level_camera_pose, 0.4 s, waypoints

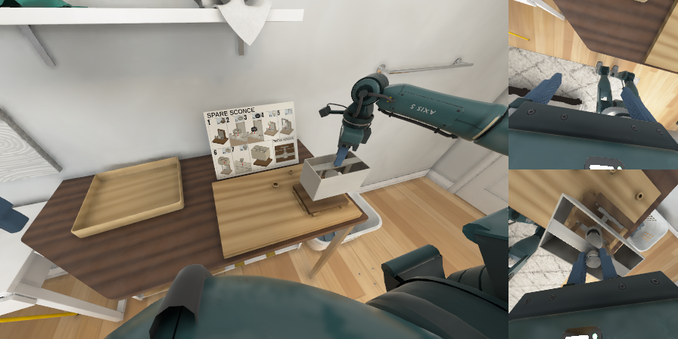R 268 339 417, 0 100 0, 42 0 91, 24. L -365 195 95, 0 100 0, 95 0 31, 110. Base. Camera 573, 0 68 73, 100 0 0
R567585354500600500542500591024 L409549274500600500595500531110 B500500500

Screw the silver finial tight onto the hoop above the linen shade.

R567585354500600500536500593036
